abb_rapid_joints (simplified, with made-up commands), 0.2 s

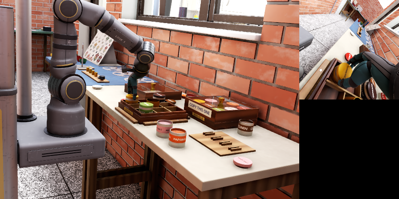R joints -14 -10 -21 131 39 61 -106, 341 67 865, 2 0 -100, 18 98 0, 45, tips 13 8 105, 18 67 106, 3 65 106. Torso joints 400. Base. Camera -203 -1074 1175, 47 85 -25, 88 -46 9
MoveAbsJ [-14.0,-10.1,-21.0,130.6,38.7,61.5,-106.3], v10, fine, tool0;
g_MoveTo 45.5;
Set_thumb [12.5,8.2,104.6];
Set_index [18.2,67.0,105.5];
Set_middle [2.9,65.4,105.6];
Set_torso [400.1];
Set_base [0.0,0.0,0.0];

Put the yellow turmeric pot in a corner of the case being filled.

MoveAbsJ [-14.0,-10.4,-20.9,130.2,38.3,62.0,-105.6], v10, fine, tool0;
g_MoveTo 47.2;
Set_thumb [12.5,7.9,104.5];
Set_index [18.2,68.5,105.5];
Set_middle [2.9,66.1,105.4];
Set_base [0.0,-0.1,0.0];
